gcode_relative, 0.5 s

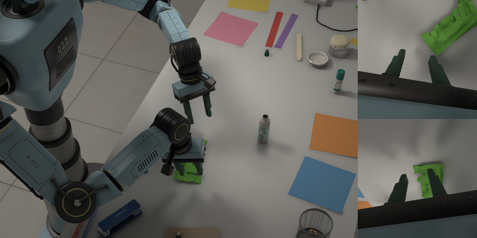R 431 13 68, 17 16 -97, -96 -21 -20, 41. L 384 206 76, 26 -20 -94, -66 -75 -2, 49. Camera 799 -902 1324, -27 63 -73, 93 37 -3

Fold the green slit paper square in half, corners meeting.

T1 G91 G1 X-34.0 Y-33.0 Z17.5 A11.7 B-11.6 C-1.3 S69.8
T2 G91 G1 X-36.5 Y30.6 Z8.0 A-11.2 B-12.4 C2.8 S69.9
